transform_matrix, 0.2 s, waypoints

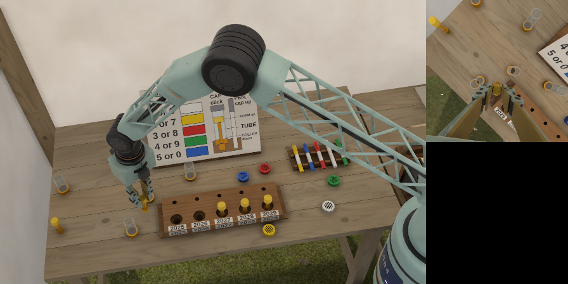R 845 -386 132, 2 -1 -100, -79 -61 -1, 27. Base. Camera 656 580 1540, -4 -64 -77, -99 14 -6
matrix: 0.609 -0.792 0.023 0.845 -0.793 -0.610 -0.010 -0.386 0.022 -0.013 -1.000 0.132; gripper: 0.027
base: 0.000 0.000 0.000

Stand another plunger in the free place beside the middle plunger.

matrix: 0.629 -0.777 -0.002 0.791 -0.777 -0.629 0.000 -0.373 -0.001 0.002 -1.000 0.136; gripper: 0.020
